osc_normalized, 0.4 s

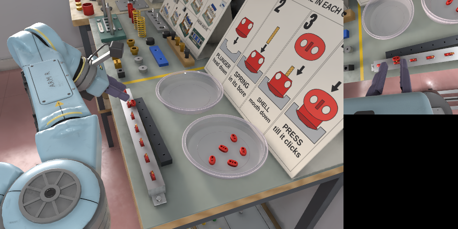R 540 150 71, 72 0 -70, 1 -100 0, 29. Base. Camera 499 -358 445, 22 72 -66, 95 -31 -2

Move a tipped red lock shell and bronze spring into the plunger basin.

[0.040, 0.006, 0.012, -0.006, 0.442, 0.001, 0.19, 0.000, 0.000, 0.000]
